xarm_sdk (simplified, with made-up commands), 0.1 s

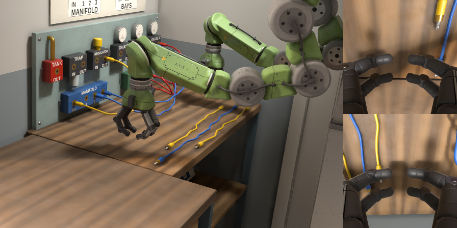R 442 -208 73, 0 0 -100, 100 0 0, 22, tips 18 -19 131, 18 19 131, -18 20 131, -18 -19 131. L 443 341 50, 0 0 -100, -100 0 0, 22, tips 18 19 131, 18 -19 131, -18 -19 131, -18 19 131. Base. Camera -218 1524 589, 40 -86 -32, -89 -45 9
right.set_servo_cartesian([442.3, -208.2, 73.2, 179.9, -0.1, 90.1])
right.set_gripper_position(151)
right.move_thumb(18.2, -19.1, 130.5)
right.move_index(18.4, 19.3, 130.8)
right.move_middle(-18.4, 19.5, 130.9)
right.move_ring(-18.4, -19.1, 130.7)
left.set_servo_cartesian([442.7, 341.5, 50.2, -179.8, -0.1, -90.2])
left.set_gripper_position(148)
left.move_thumb(18.5, 19.0, 130.7)
left.move_index(18.4, -19.0, 130.5)
left.move_middle(-18.4, -19.1, 130.7)
left.move_ring(-18.4, 19.1, 130.9)
base.move(0.0, 0.0, 0.0)

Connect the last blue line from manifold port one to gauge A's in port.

right.set_servo_cartesian([443.0, -208.2, 73.0, 179.9, -0.1, 90.1])
right.set_gripper_position(152)
right.move_index(18.4, 20.0, 130.7)
right.move_middle(-18.4, 19.9, 131.0)
right.move_ring(-18.4, -19.4, 131.1)
left.set_servo_cartesian([443.3, 341.5, 49.9, -179.8, -0.1, -90.2])
left.set_gripper_position(149)
left.move_thumb(18.5, 18.5, 130.5)
left.move_index(18.4, -18.6, 130.6)
left.move_middle(-18.4, -19.4, 130.6)
left.move_ring(-18.4, 19.1, 131.0)
base.move(-2.2, 0.0, 0.0)
